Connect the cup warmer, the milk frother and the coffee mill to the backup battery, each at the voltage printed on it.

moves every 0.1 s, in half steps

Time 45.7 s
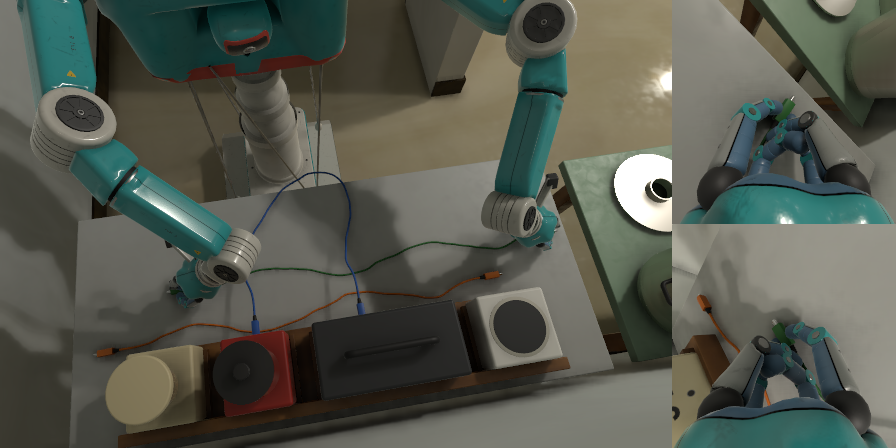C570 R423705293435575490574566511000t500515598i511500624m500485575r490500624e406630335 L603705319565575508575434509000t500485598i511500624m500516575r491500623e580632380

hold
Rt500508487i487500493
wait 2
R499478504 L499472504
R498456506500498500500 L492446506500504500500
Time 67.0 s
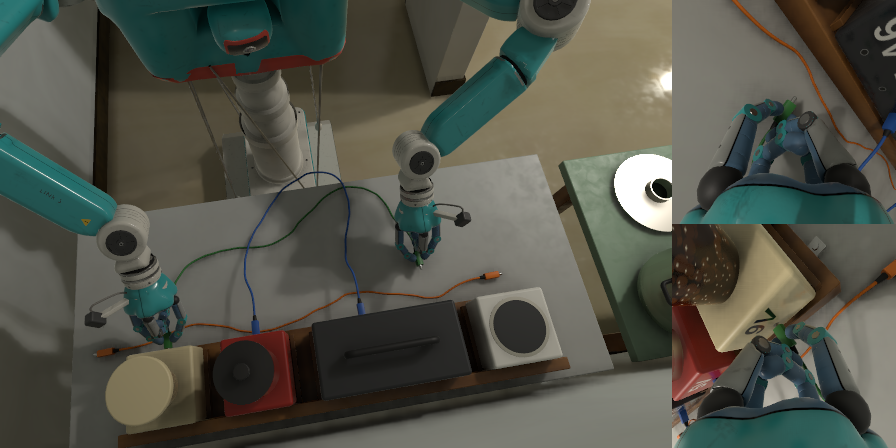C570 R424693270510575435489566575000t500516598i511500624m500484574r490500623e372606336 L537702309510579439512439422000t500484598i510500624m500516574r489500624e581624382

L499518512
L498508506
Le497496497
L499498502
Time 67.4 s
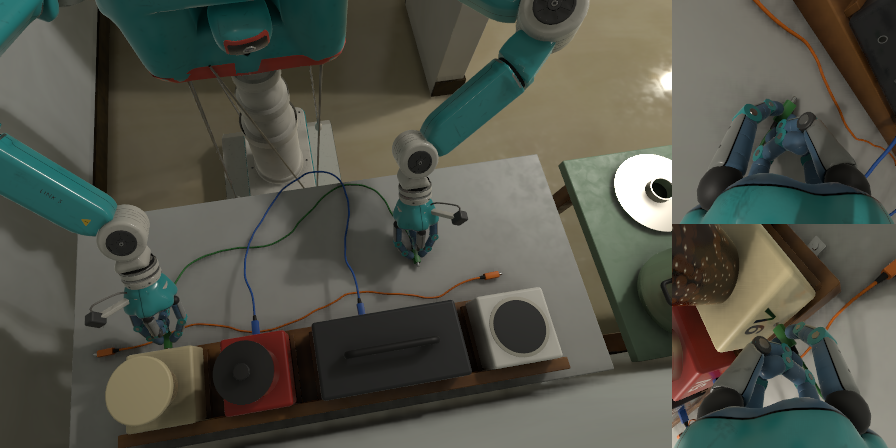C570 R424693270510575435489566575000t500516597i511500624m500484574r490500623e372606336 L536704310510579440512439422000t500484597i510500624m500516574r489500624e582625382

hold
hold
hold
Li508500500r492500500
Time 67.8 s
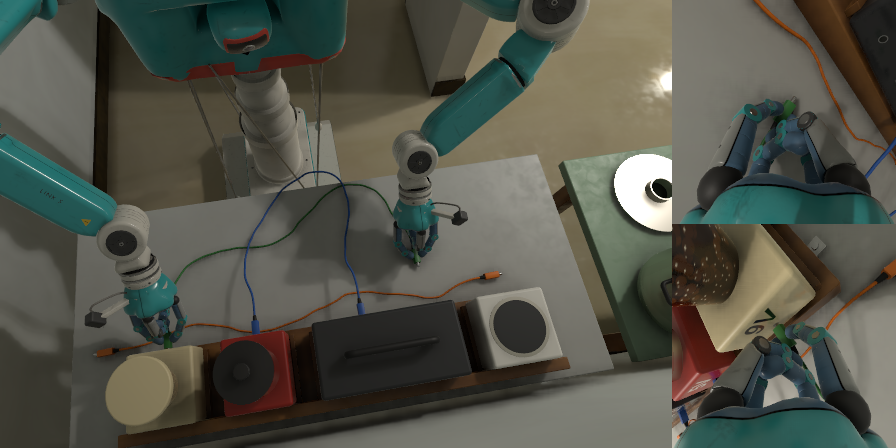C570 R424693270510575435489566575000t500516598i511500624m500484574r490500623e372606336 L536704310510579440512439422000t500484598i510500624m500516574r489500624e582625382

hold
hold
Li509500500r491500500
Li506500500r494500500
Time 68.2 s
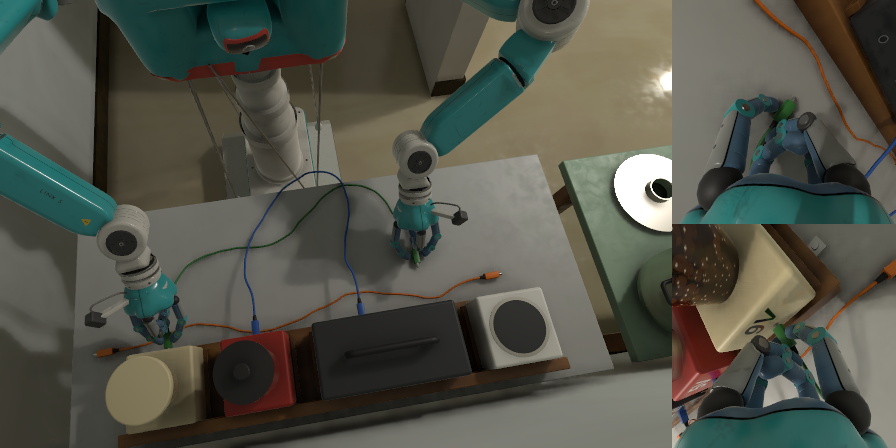C570 R424693270510575435489566575000t500516598i511500624m500484574r490500623e372606336 L536704311510579440512439422000t500484597i518500623m500516574r481500623e582625382

Li504500500r497500500
hold
hold
hold
L499506502494508498500
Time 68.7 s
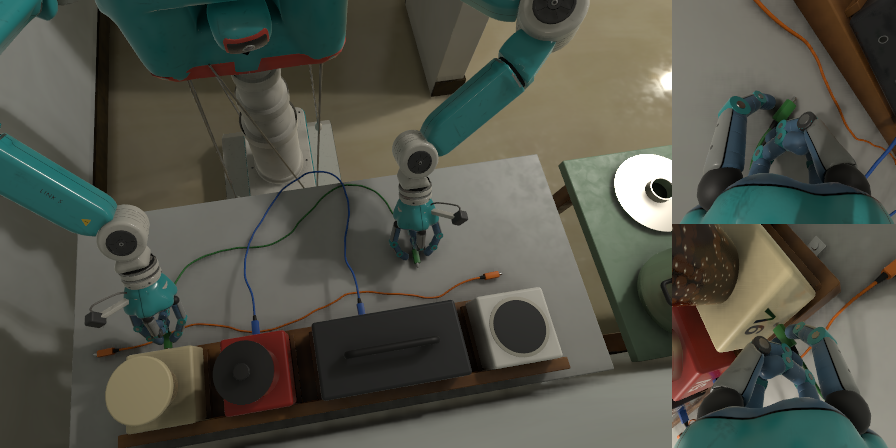C570 R424693270510575435489566575000t500516598i511500624m500484574r490500623e372606336 L536704310510579440512439422000t500484598i522500623m500516574r478500623e582625382

L501512502488514499500
R500498500 L501508502490510499500
L501506502
hold
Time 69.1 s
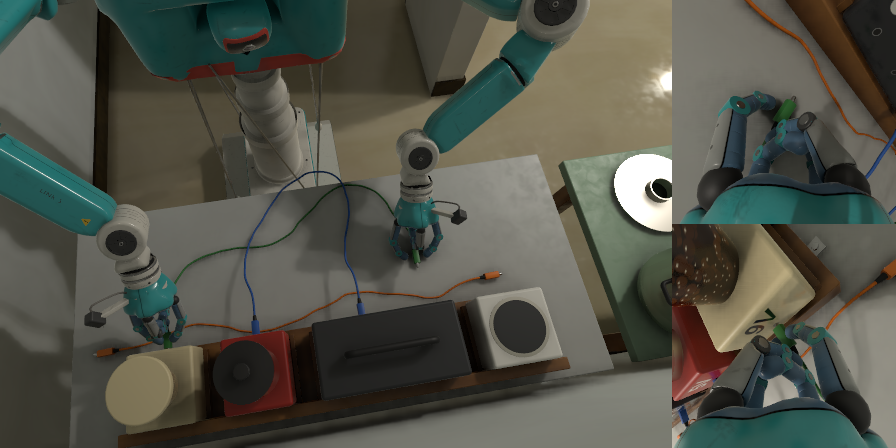C570 R423693270510575435489566575000t500516598i511500624m500484574r490500623e372606336 L536705310506575434507434426000t500484597i521500623m500516574r478500623e583627384

hold
R500498500 Li501500500
Lr501500500
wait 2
L501500502
L501496502
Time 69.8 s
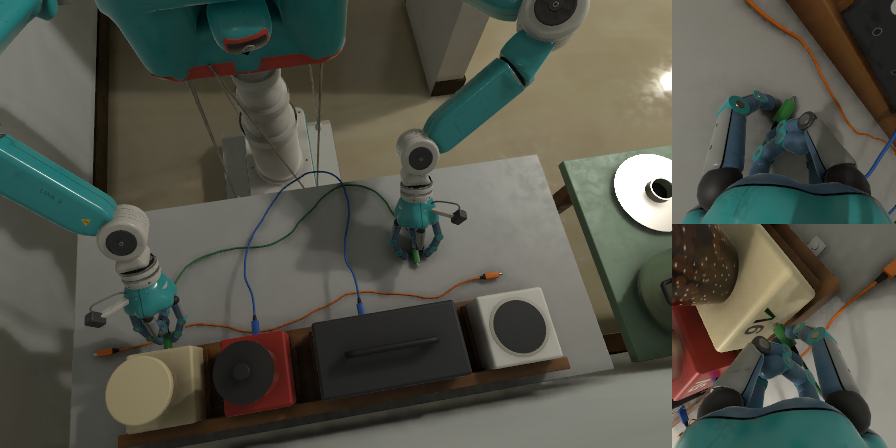C570 R424693270510575435489566575000t500516597i511500624m500484574r490500623e372606336 L536705310506575434507434425000t500484598i522500623m500516574r478500623e583627384

Lr500500501
Li499500500
L500496500r499500500
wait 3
Li492500501r508500501
Li491500500r509500500
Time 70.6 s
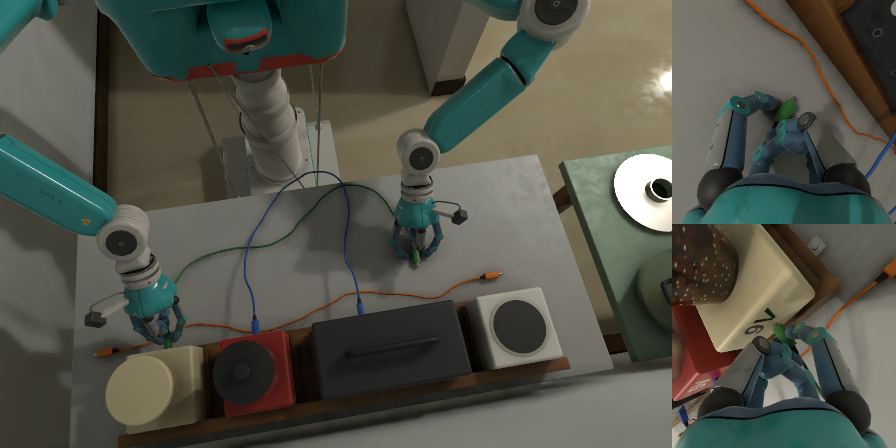C570 R424693270510575435489566575000t500516597i511500624m500484574r490500623e372606336 L536705310506575434507434425000t500484598i520500623m500516574r479500624e583627384

Li490500499r510500499
Li488500496r512500497
Li488500496r512500496
Li488500495r513500495
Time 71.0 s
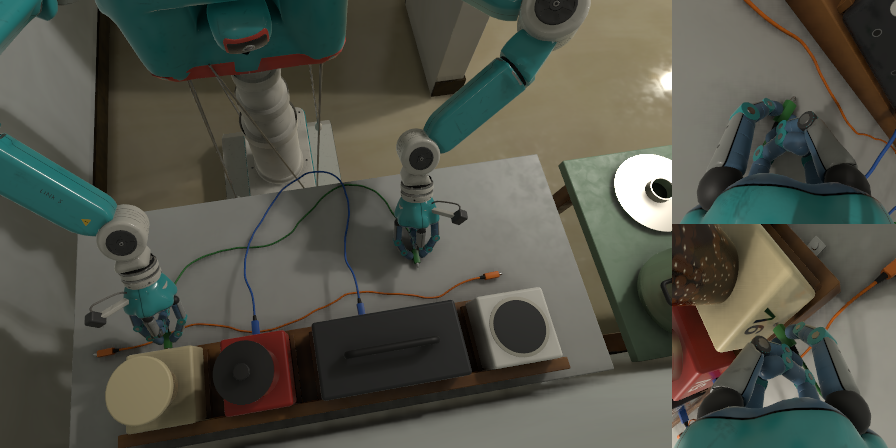C570 R424693270510575435489566575000t500516598i511500624m500484574r490500623e372606336 L536705310506575434507434425000t500484598i511500623m500516573r488500624e583627384

Li487500494r514500493
hold
hold
L498454506
Re500504500 L498414508500498500500e508444517
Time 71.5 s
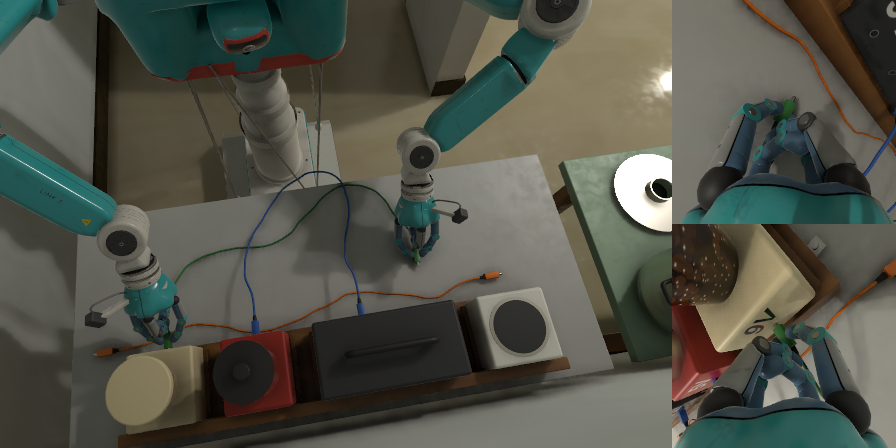C570 R424693270510575435489566575000t500516597i511500624m500484574r490500623e372606336 L536702311506575434507434425000t500484597i510500623m500516574r489500624e584625385

L497414495500494500500e502448509
L497436482500492500500e491464495
L503468474500494500500
L502500478500496500500
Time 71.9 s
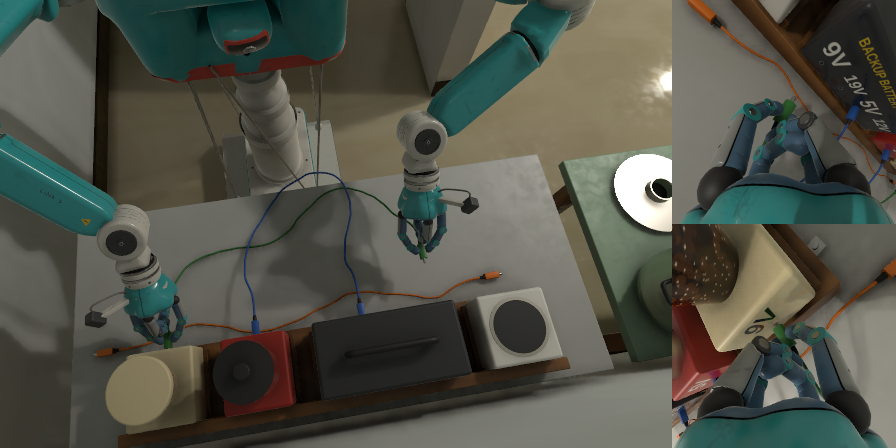C570 R424693270510575435489566575000t500516597i511500624m500484574r490500623e372606336 L536688308509575434509434426000t500484598i510500623m500516574r489500624e583616385

L502506486
hold
hold
hold
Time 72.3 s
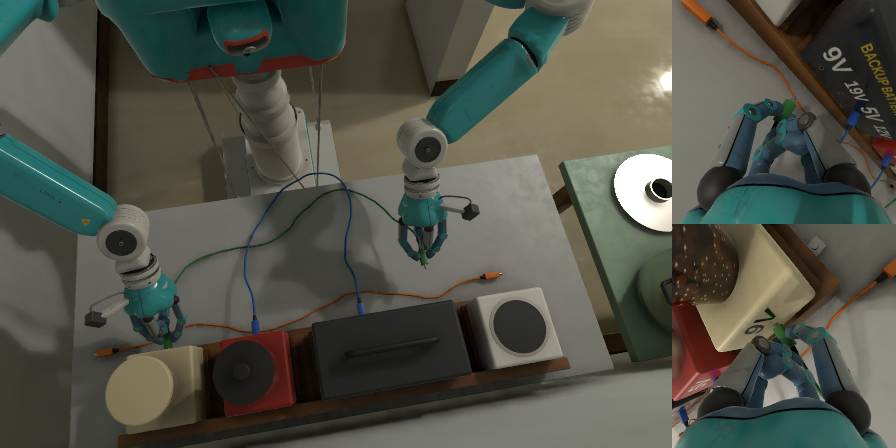C570 R424693270510575435489566575000t500516597i511500624m500484574r490500623e372606336 L536689306510575435510434426000t500484597i510500623m500516574r489500624e582617384

hold
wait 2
L499498489
L498500479
L496502468
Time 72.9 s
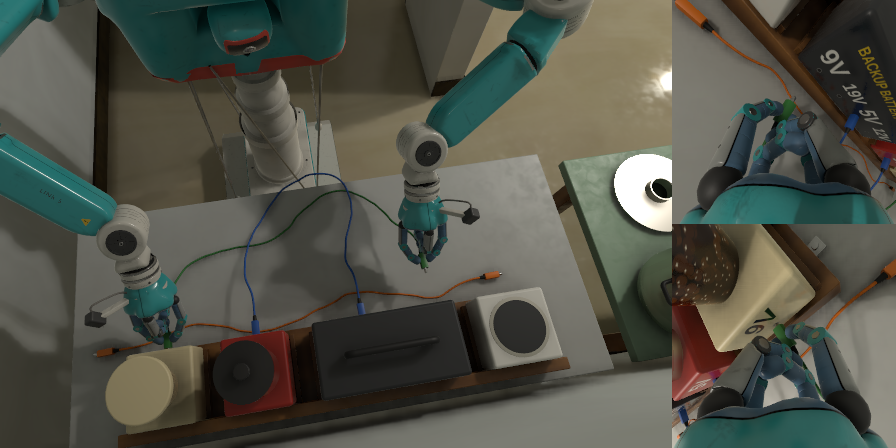C570 R424693270510575435489566575000t500516597i511500624m500484574r490500623e372606336 L536690303510575435510434426000t500484598i510500623m500516573r489500624e581618382

L495504459
L496504455
L495502457e478504475
L496500470e481498480
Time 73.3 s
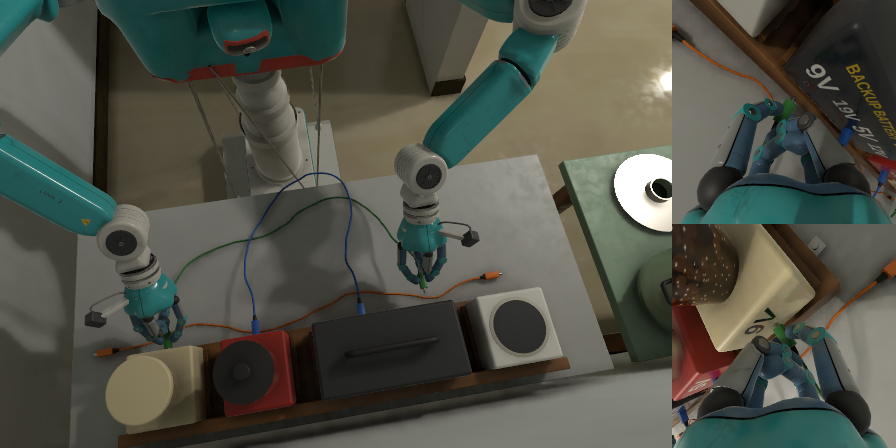C570 R424693270510575435489566575000t500516597i511500624m500484574r490500623e372606336 L535691294510575435510434425000t500484597i510500623m500516574r489500624e577620377

L497498481e491504489
Le497502497
hold
hold
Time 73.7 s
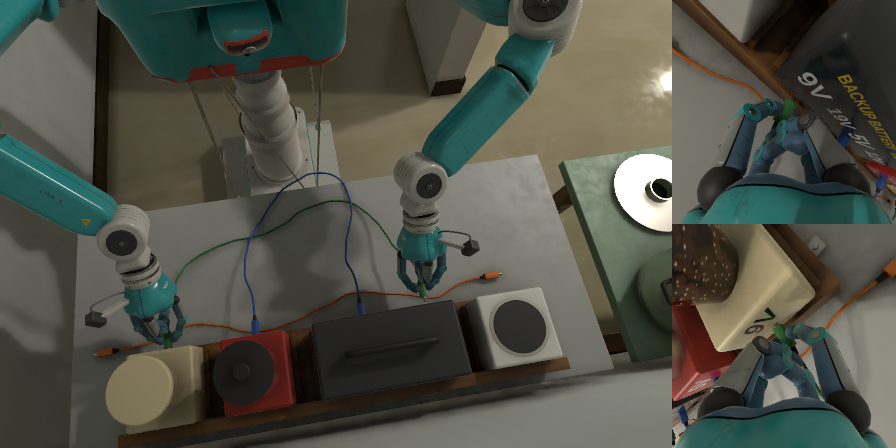C570 R424693270510575435489566575000t500516597i511500624m500484574r490500623e372606336 L535692291510575435510434425000t500484598i510500623m500516574r489500624e575620375

hold
hold
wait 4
L501498496
L501498490
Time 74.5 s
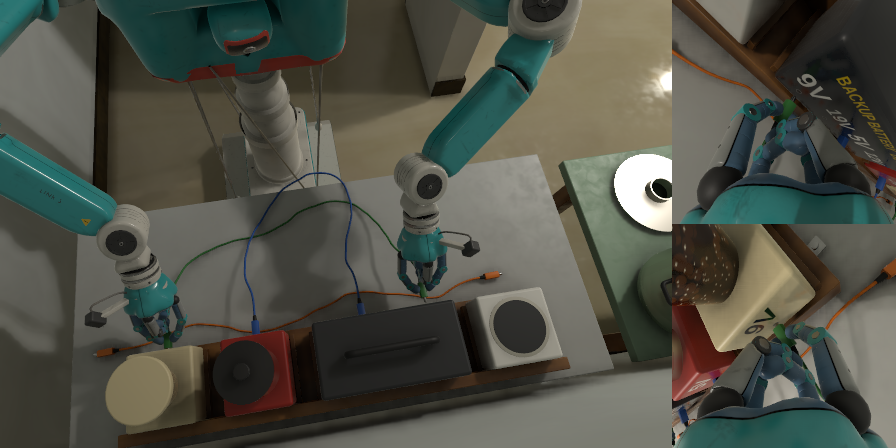C570 R424693270510575435489566575000t500516597i511500624m500484574r490500623e372606336 L535692291510575435510434426000t500484597i510500623m500516574r489500624e575620375

L501498490
L500498494
L499500496
L499500496
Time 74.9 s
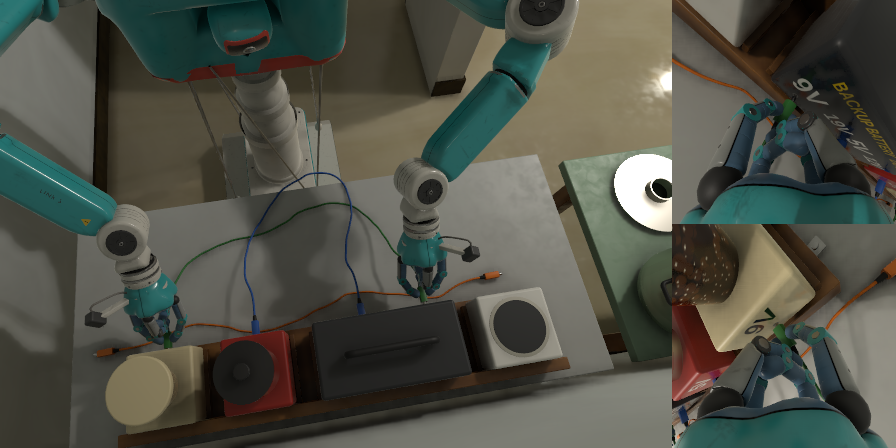C570 R424693270510575435489566575000t500516597i511500624m500484574r490500623e372606336 L535692289510575435510434426000t500484598i510500623m500516573r489500624e574621374

L499500498
L499500498
L501500496
L501498496
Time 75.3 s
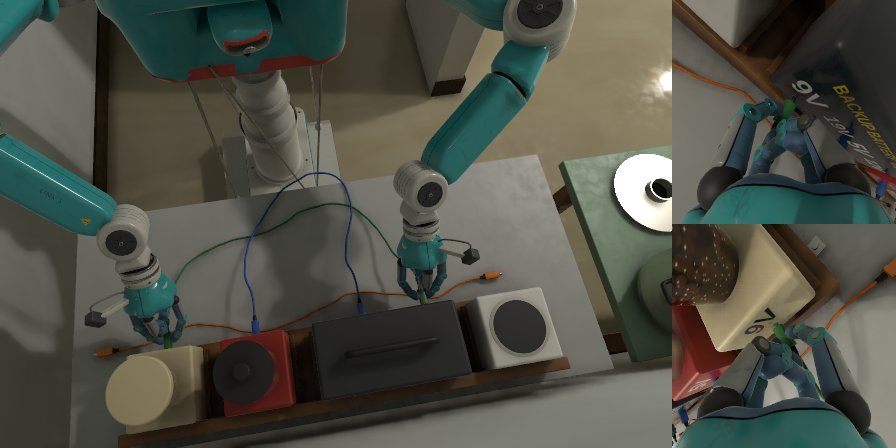C570 R424693270510575435489566575000t500516597i511500624m500484574r490500623e372606336 L535693288510575435510434426000t500484597i510500623m500516574r489500624e573621374

L501496496
hold
hold
hold
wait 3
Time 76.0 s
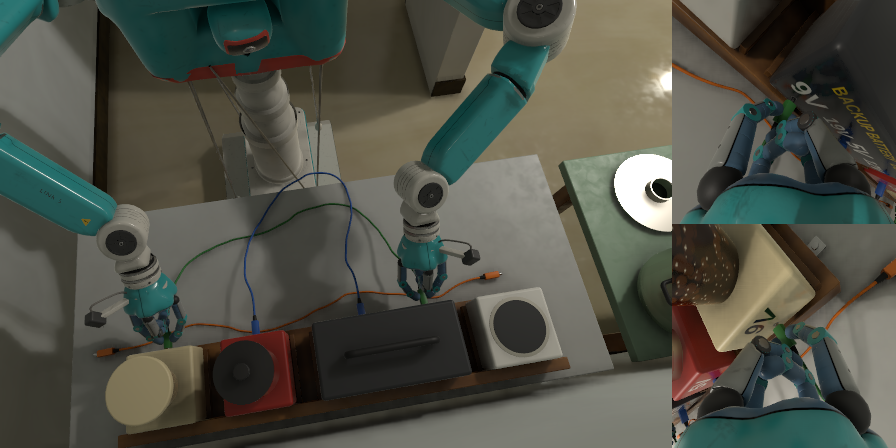C570 R424693270510575435489566575000t500516598i511500624m500484574r490500623e372606336 L535692288510575435510434425000t500484598i510500623m500516573r489500624e573621374

L501496496
L502494492
L503494490
L503494490
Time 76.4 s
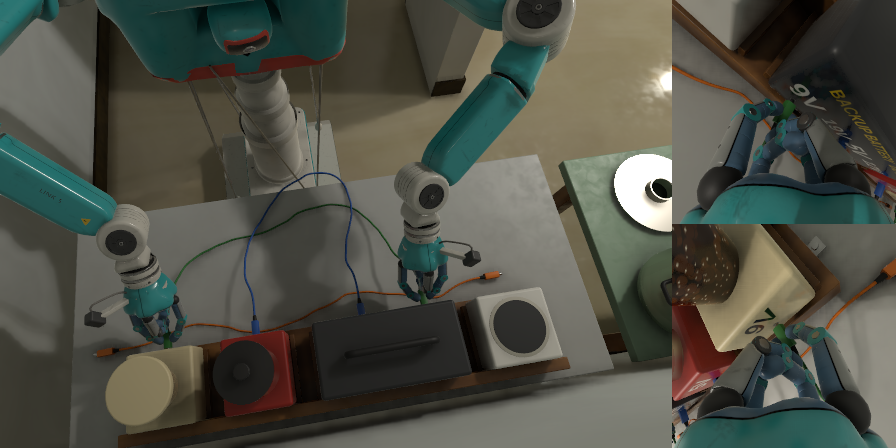C570 R423693270510575435489566575000t500516597i511500624m500484574r490500623e372606336 L535692287509575435510434425000t500484597i510500623m500516574r489500623e573621373

hold
hold
L502498492
L500500492
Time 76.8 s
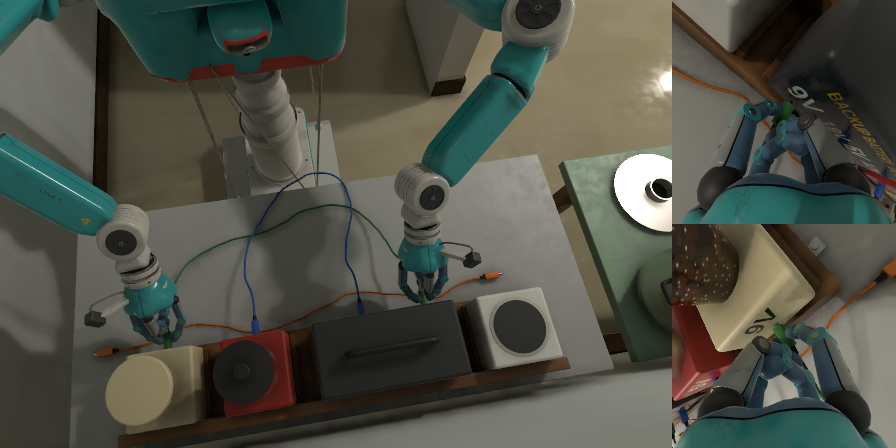C570 R423693270510575435489566575000t500516597i511500624m500484574r490500623e372606336 L535692286510575435510434425000t500484598i510500623m500516573r489500623e573621373

L500502494
L500502494
hold
hold
L501498498
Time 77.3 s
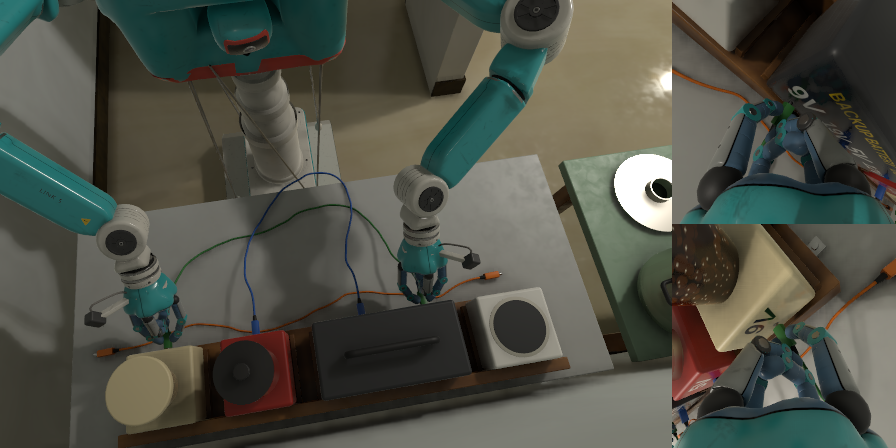C570 R424693270510575435489566575000t500516597i511500624m500484574r490500623e372606336 L535693286510575435510434425000t500484597i510500623m500516574r489500623e572622373

L500496500
L500496500
hold
hold
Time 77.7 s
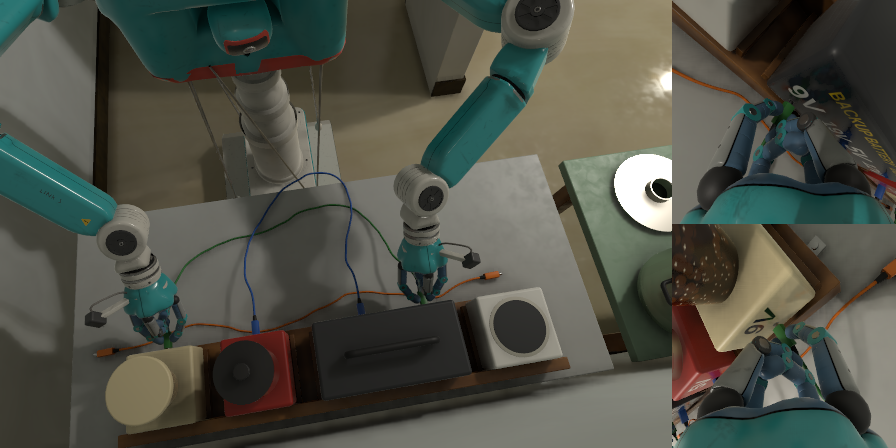C570 R424693270510575435489566575000t500516598i511500624m500484574r490500623e372606336 L535693286510575435510434425000t500484598i510500623m500516573r489500623e573622373

hold
hold
Li508500500r492500500
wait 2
Li509500500r491500500
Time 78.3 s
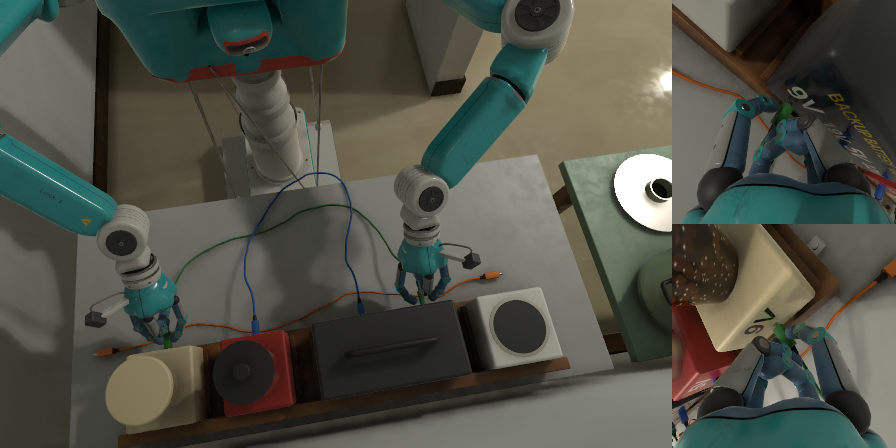C570 R424693270510575435489566575000t500516597i511500624m500484574r490500623e372606336 L535693286510575435510434426000t500484597i517500623m500516574r482500623e573622373

Li504500500r496500500
Li502500500r498500500
Lr501500500
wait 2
Ri508500500r492500500
hold
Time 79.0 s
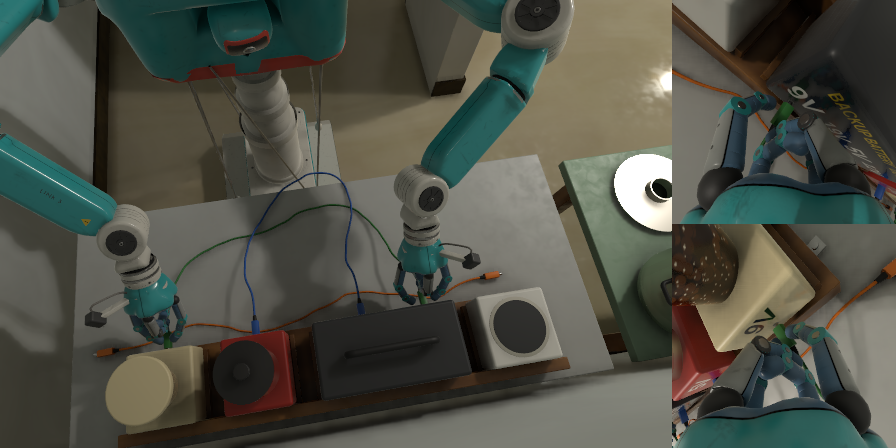C570 R424693270510575435489566575000t500516598i512500624m500484574r490500623e372606336 L535693286510575435510434426000t500484598i520500623m500516573r480500623e573622373

Ri508500499
Ri507500500r491500499
Ri503500500r495500500
Ri501500500r497500500
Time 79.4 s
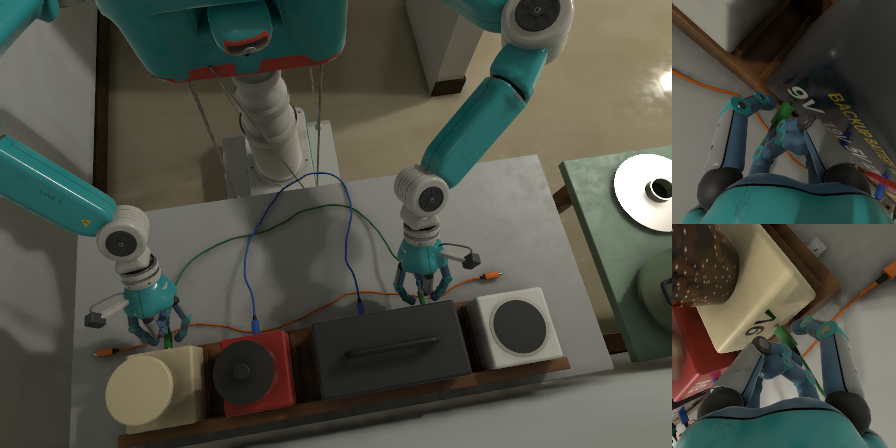C570 R423693270510575435489566575000t500516597i520500623m500484574r480500622e372606336 L535693286510575435510434426000t500484597i520500623m500516574r480500623e573622373

Rr500500501
hold
hold
R499500512 L499498512
R496502522 L496500524
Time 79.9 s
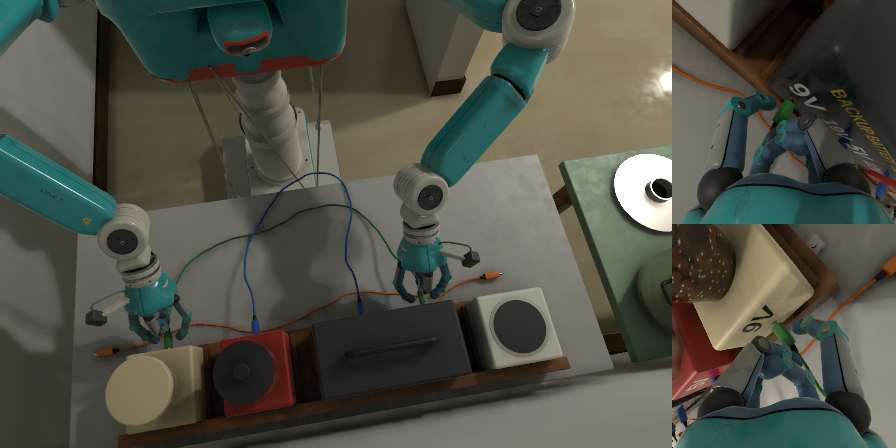C570 R424693271510575435489566575000t500516597i520500623m500484574r480500623e371606336 L535693287510575435510434426000t500484598i520500623m500516573r480500623e573621373

R495500526 L494500528
R498498522 L496500524
R499498512
R498498506 L501498504
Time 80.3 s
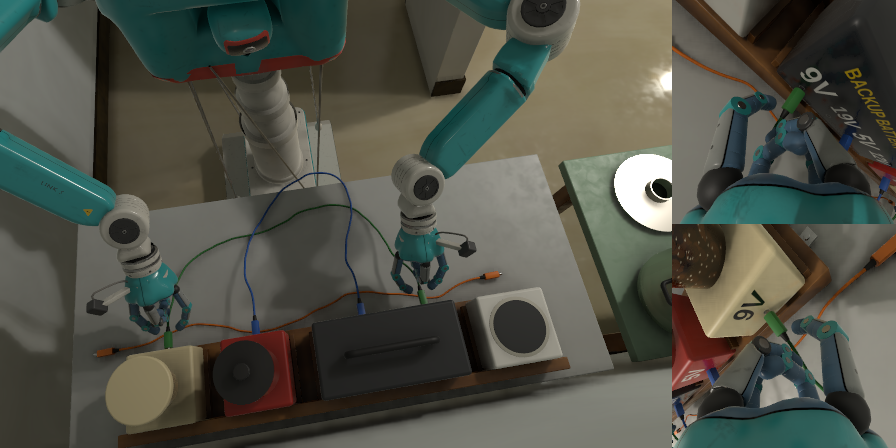C570 R423694275510575435489566575000t500516597i520500623m500484574r480500623e369606336 L534693291510575435510434426000t500484597i520500623m500516574r480500623e575622375

hold
hold
L499496502i491500500r508500500
Li492500501
Li492500500r508500500
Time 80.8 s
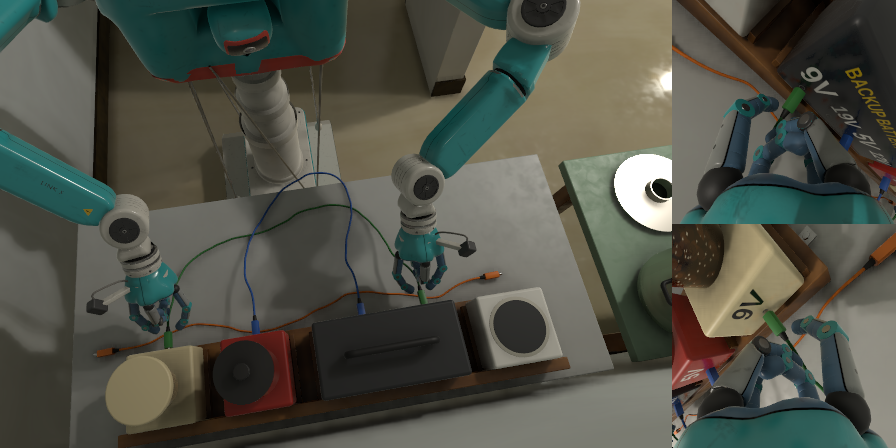C570 R423694275510575435489566575000t500516597i520500623m500484574r480500623e369606336 L534693292510575435510434426000t500484598i516500624m500516573r485500623e575622375

Li490500498r509500499
Lr508500499
hold
Li495500499r506500498
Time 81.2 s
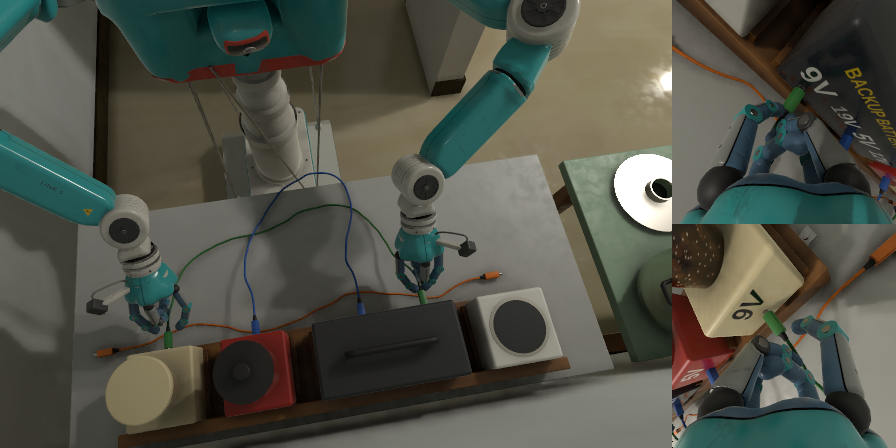C570 R423694275510575435489566575000t500516597i520500623m500484574r480500623e369606336 L534693292510575435510434426000t500484597i508500623m500516574r492500624e575622375

Li492500498r508500497
Li490500496r511500495
Li487500494r513500493
Li486500492r514500492
Li485500491r515500491
Ri492500500r508500500
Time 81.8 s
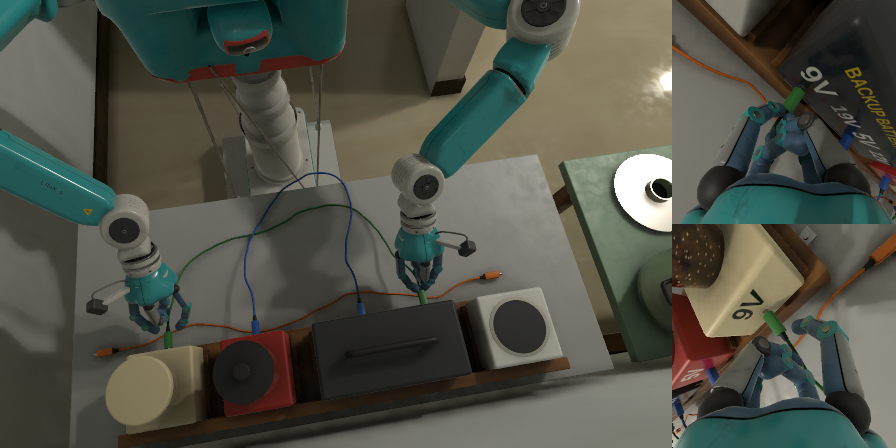C570 R423694275510575435489566575000t500516597i520500623m500484574r480500623e369606336 L534693292510575435510434426000t500484597i507500624m500516573r493500624e575622375

hold
Ri492500500r508500500
Ri491500500r509500499
Ri491500499r508500499
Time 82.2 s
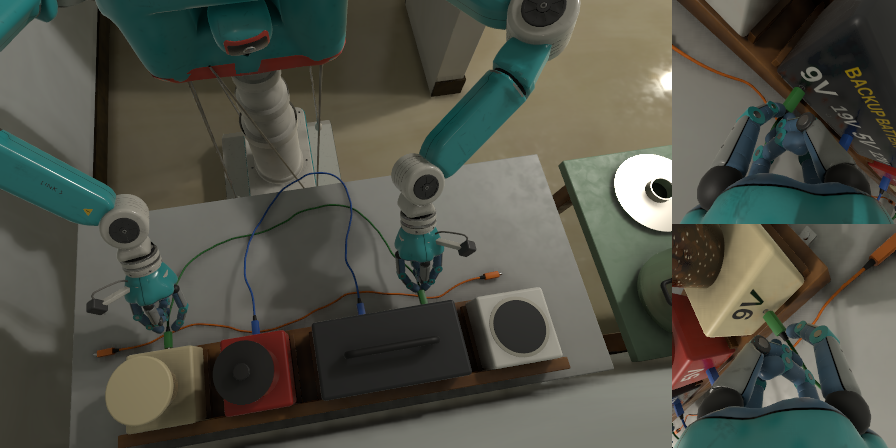C570 R423694275510575435489566575000t500516598i512500623m500484573r489500624e369606336 L534693292510575435510434426000t500484597i507500624m500516574r493500624e575622375

hold
hold
Ri495500497r505500497
Ri493500496r508500496
Ri491500494r510500494
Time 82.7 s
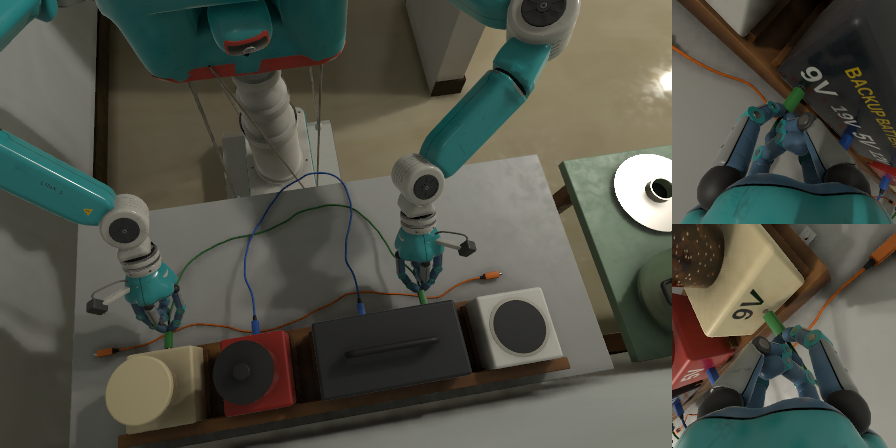C570 R423694275510575435489566575000t500516597i507500623m500484574r493500623e369606336 L534693292510575435510434426000t500484597i507500624m500516574r493500624e575622375

Ri490500493r511500493
Ri489500493r512500492
hold
R500498500
R502496494 L500496494
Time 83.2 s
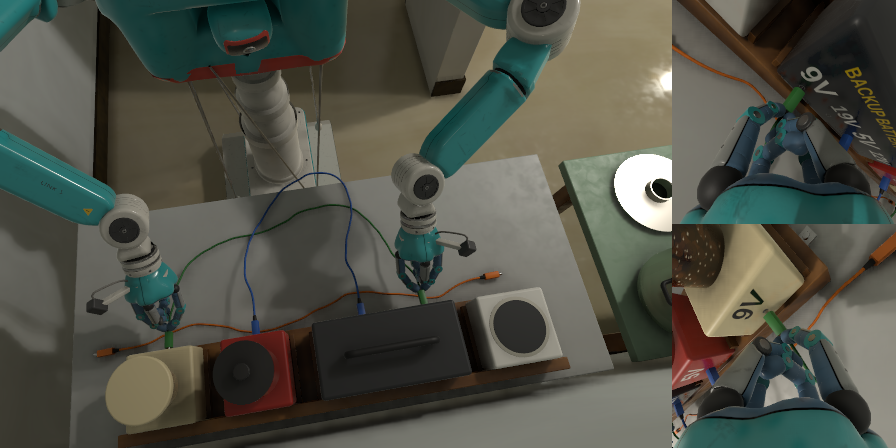C570 R423694275510575435489566575000t500516597i505500621m500485574r495500621e369606336 L534693292510575435510434426000t500484597i507500624m500516574r493500624e575622375

R501496488 L501496488
R502494484t500508487i500500501r500500501 L502494484
R502492478t500508488i501500502 L503494480i496500497r504500497
R503492474r499500502 L504492478i497500497r505500496
